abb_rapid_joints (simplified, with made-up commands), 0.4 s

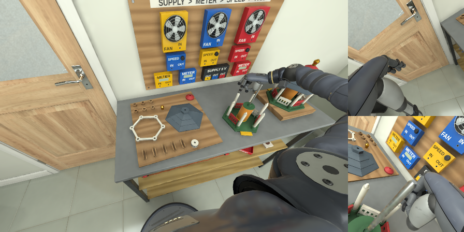R joints 67 87 -83 61 155 -58 -81, 488 -600 145, 22 23 -95, 82 47 31, 0, tips 21 44 80, 17 48 124, 6 44 75, -10 40 66, -22 39 59. L joints 91 87 -64 131 82 -83 44, 421 339 312, 0 0 -100, -100 0 0, 96, tips 15 12 123, 21 -106 124, 4 -106 125, -13 -107 122, -28 -104 102. Torso joints 707. Base. Camera 121 -33 595, 59 -27 -76, -41 -91 0
T_ROB_R: MoveAbsJ [66.6,86.6,-82.9,60.7,154.9,-58.5,-80.8], v10, fine, tool0;
T_ROB_R: g_MoveTo 0.0;
T_ROB_R: Set_thumb [21.4,43.8,80.4];
T_ROB_R: Set_index [17.2,47.6,124.5];
T_ROB_R: Set_middle [6.1,43.6,74.6];
T_ROB_R: Set_ring [-10.1,39.8,66.5];
T_ROB_R: Set_little [-22.2,38.5,59.4];
T_ROB_L: MoveAbsJ [90.6,87.1,-64.0,130.9,81.9,-83.3,43.9], v10, fine, tool0;
T_ROB_L: g_MoveTo 96.0;
T_ROB_L: Set_thumb [15.1,12.0,123.1];
T_ROB_L: Set_index [21.1,-105.7,124.2];
T_ROB_L: Set_middle [4.0,-106.3,125.3];
T_ROB_L: Set_ring [-12.5,-106.8,121.6];
T_ROB_L: Set_little [-28.1,-104.4,102.2];
Set_torso [707.2];
Set_base [0.0,0.0,0.0];

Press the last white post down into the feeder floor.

T_ROB_R: MoveAbsJ [67.6,87.3,-82.1,63.9,151.9,-56.8,-77.6], v40, fine, tool0;
T_ROB_R: Set_thumb [22.2,43.6,80.7];
T_ROB_R: Set_index [16.6,48.8,125.2];
T_ROB_R: Set_middle [6.2,42.9,74.6];
T_ROB_R: Set_ring [-10.3,39.1,67.1];
T_ROB_R: Set_little [-21.9,38.7,59.2];
T_ROB_L: MoveAbsJ [90.5,87.3,-64.0,130.9,81.9,-83.2,43.8], v10, fine, tool0;
Set_base [-0.2,0.0,0.0];
